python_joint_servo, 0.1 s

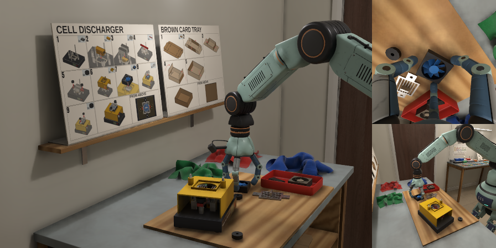R joints 20 47 73 4 52 54, 557 -205 34, 0 1 -100, 24 -97 -1, 76, tips 0 -46 147, 40 23 147, -40 23 147. Torso joints 262. Base. Camera -24 1043 495, 52 -83 -20, -85 -53 -1
arm.servo_j([0.342, 0.819, 1.281, 0.071, 0.908, 0.947])
arm.gripper.move(0.076)
arm.move_thumb(0.000, -0.046, 0.147)
arm.move_index(0.040, 0.023, 0.147)
arm.move_middle(-0.040, 0.023, 0.147)
torso.move(0.262)
base.move(0.000, 0.000, 0.000)

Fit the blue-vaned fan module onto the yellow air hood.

arm.servo_j([0.342, 0.821, 1.281, 0.071, 0.907, 0.947])
arm.gripper.move(0.067)
arm.move_thumb(0.000, -0.041, 0.147)
arm.move_index(0.036, 0.020, 0.147)
arm.move_middle(-0.036, 0.021, 0.147)
